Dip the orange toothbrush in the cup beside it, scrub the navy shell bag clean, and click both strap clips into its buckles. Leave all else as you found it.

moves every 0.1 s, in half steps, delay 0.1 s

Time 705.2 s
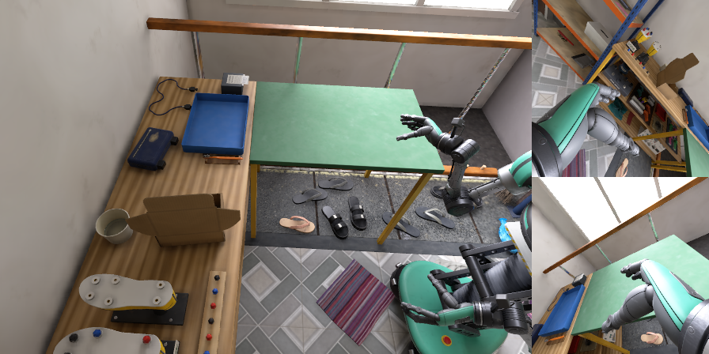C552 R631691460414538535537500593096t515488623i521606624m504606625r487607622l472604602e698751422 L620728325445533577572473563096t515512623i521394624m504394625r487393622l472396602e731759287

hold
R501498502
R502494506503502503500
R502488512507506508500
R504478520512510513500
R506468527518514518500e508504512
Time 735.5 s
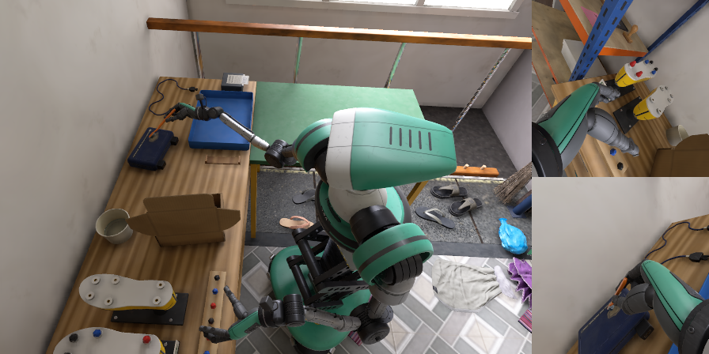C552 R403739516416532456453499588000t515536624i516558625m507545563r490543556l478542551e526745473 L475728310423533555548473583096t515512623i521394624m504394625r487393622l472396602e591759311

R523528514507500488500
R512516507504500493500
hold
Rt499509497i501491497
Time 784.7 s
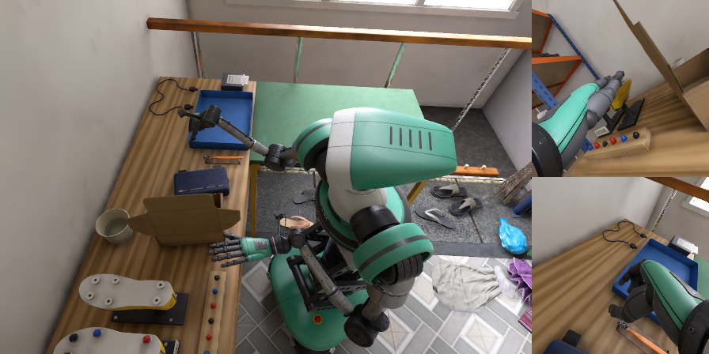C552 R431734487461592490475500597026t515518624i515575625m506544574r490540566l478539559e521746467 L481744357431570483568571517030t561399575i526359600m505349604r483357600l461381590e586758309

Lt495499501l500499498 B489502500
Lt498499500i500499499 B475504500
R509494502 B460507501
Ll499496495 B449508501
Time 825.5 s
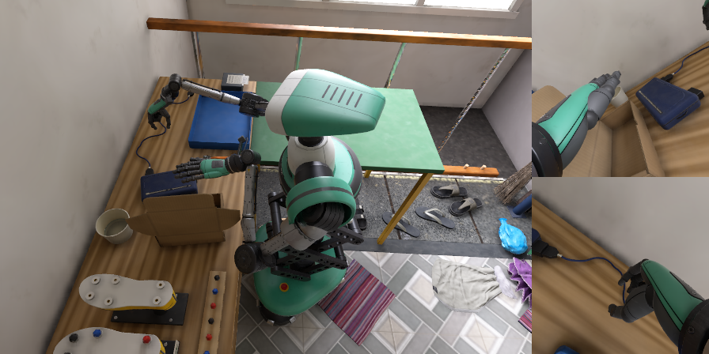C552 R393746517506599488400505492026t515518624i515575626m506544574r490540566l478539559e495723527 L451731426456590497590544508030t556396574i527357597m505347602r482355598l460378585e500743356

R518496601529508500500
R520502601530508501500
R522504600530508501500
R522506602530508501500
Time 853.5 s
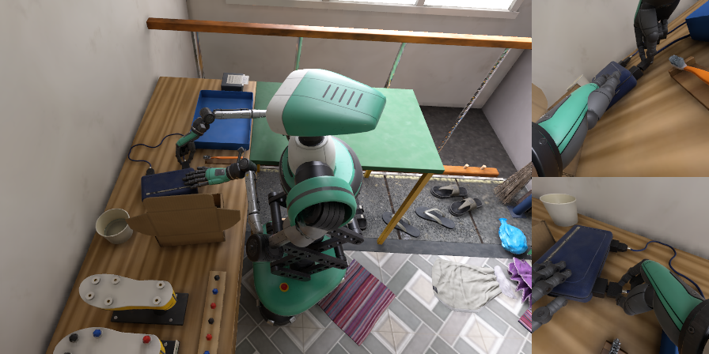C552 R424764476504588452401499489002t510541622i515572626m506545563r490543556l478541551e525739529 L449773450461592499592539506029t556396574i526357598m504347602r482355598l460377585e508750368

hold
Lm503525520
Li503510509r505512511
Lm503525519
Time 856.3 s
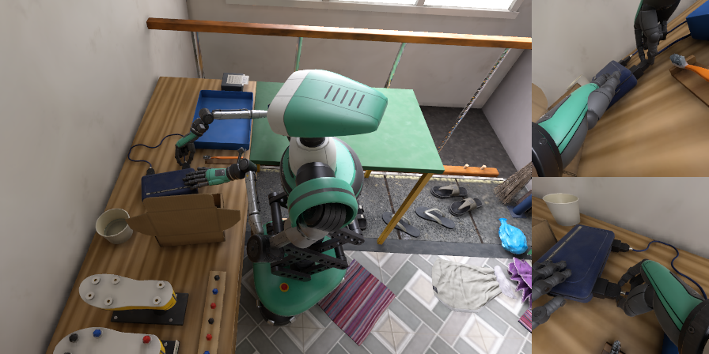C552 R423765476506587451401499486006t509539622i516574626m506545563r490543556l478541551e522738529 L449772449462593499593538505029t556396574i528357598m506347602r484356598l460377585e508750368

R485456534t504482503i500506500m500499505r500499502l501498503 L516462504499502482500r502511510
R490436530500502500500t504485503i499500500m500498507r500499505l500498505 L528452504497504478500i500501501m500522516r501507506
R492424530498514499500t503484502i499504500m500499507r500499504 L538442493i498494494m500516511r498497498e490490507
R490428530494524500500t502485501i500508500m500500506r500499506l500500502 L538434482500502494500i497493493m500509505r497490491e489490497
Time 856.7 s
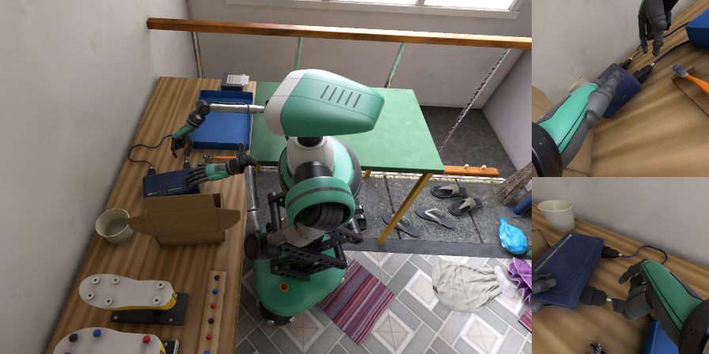C552 R419755483505587451401499488021t513525624i515578626m506543569r490542559l478539555e520734533 L453764450470596499595530504015t556396574i529364605m506369621r486368609l460377585e506749370

R490436528492534500500t501482500i500514499r500499505l501500502 L522428462499498504500i498494493m499487491r497489489
R491444526489538499500t501481500i500516499m500501502r500499505 L502426445498496509500m498478484r498492492
R493448525489540499500t501481500i500517499m500500501r500500502 L489426435499496511500i500498498
R492450523489542499500t500482499i500513499r500500501l500500502 L482428434500496513500m499489490
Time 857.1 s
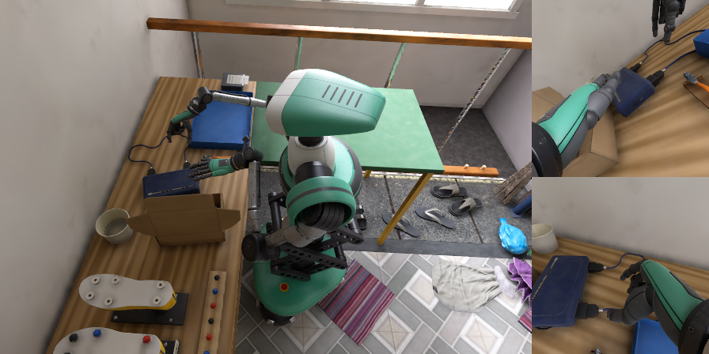C552 R417741489493583445401500513051t514503624i515595625m506544573r490540565l479539557e522732534 L456748441467594498594533505025t556396574i527357597m505357612r483356598l460377585e504747364

R492452523492540500500t500488499i500507499 L482432439500496513500m500493493e480480462
R494456521492536500500l500500502 L481438445497496511500m500495494
R494466516494528500500 L483454459498496509500
R495476510496518499500 L488470472500498506500
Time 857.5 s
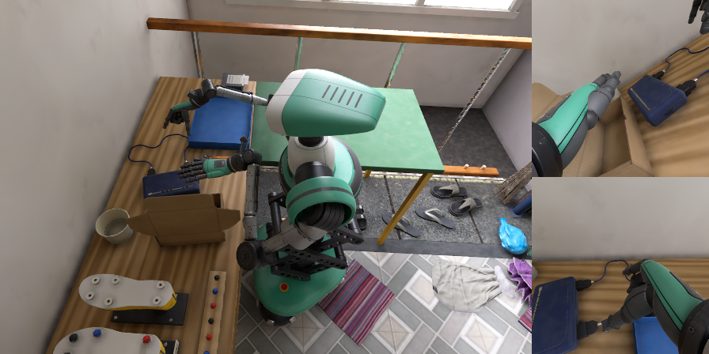C552 R415731493477579444408501540070t515489623i515605624m506543574r490540566l479539559e521732534 L452734428458591497591542507029t556396574i527356597m504348603r483355598l460377585e500743357

R497488505498508501500 L494486487
L499494496
L500500500
hold
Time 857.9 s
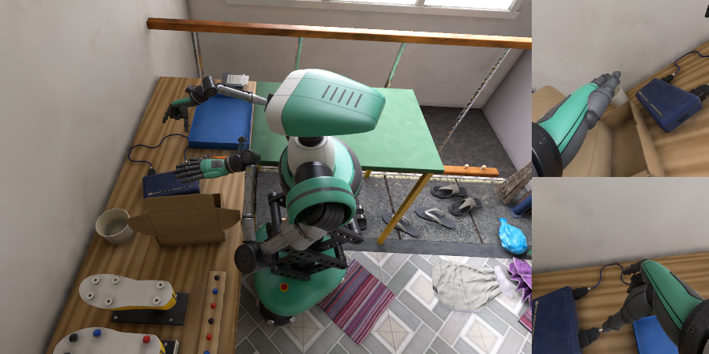C552 R414728494473579444411502545071t515489623i515605624m506543574r490540566l479539560e521732534 L451731426457590497590543508030t556396574i527357597m504347602r483355598l460377585e500743356

hold
hold
R502500499
R504500499
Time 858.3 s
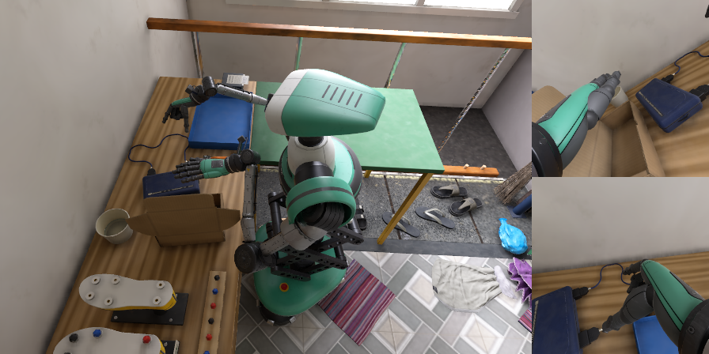C552 R415728494473579444411502545071t515489623i515605624m506543574r490540566l479539560e521732534 L450731426457590496590543508030t556396574i527357597m504347602r483355598l460377585e500743356

hold
hold
R499500498
hold
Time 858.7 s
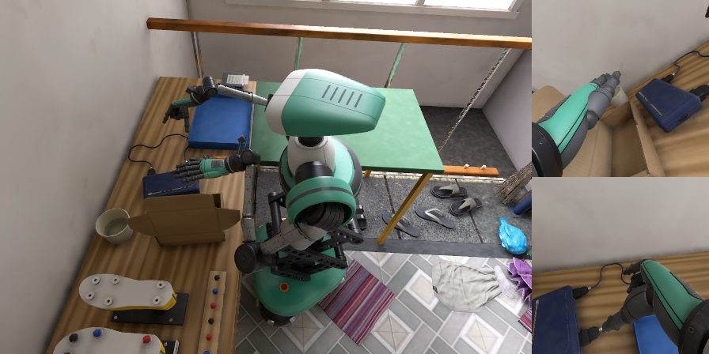C552 R415728494473579444411502545071t515489623i515605624m506543574r490540566l479539560e521732534 L450731426457590496590543508030t556396574i527357597m504347602r483355598l460377585e500743356

hold
hold
hold
hold
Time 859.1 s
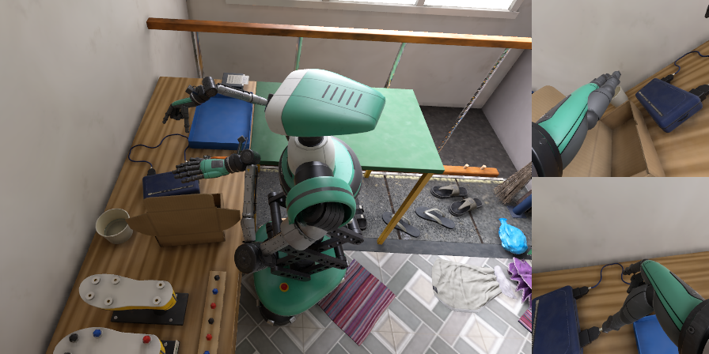C552 R415728494473579444411502545071t515489623i515605624m506543574r490540566l479539560e521732534 L450731426457590496590543508030t556396574i527357597m504347602r483355598l460377585e500743356

hold
hold
hold
hold
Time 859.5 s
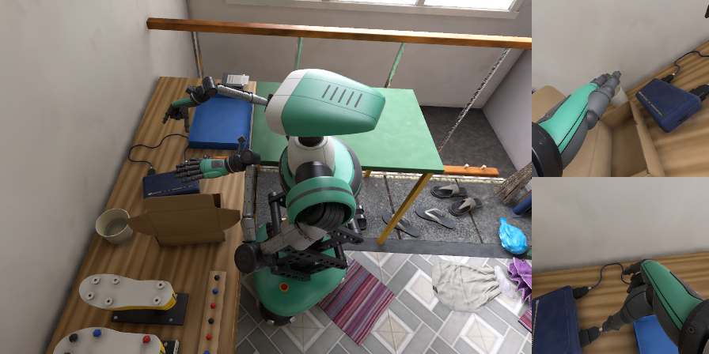C552 R415728494473579444411502545071t515489623i515605624m506543574r490540566l479539560e521732534 L450731426457590496590543508030t556396574i527357597m504347602r483355598l460377585e500743356

hold
hold
hold
hold
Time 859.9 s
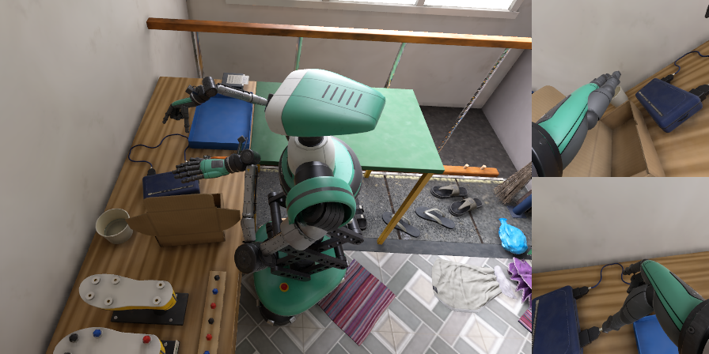C552 R415728494473579444411502545071t515489623i515605624m506543574r490540566l479539560e521732534 L450731426457590496590543508030t556396574i527357597m504347602r483355598l460377585e500743356

hold
hold
hold
hold
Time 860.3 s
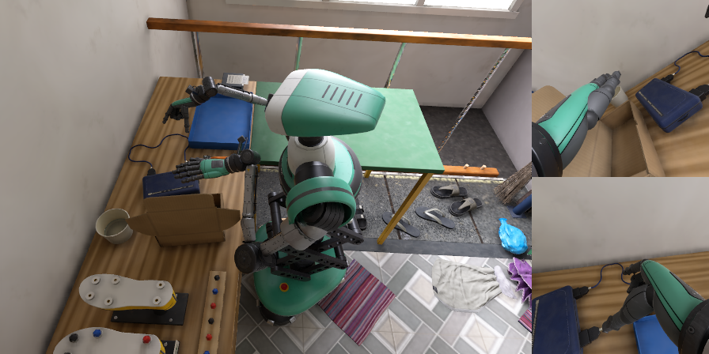C552 R415728494473579444411502545071t515489623i515605624m506543574r490540566l479539560e521732534 L450731426457590496590543508030t556396574i527357597m504347602r483355598l460377585e500743356

done
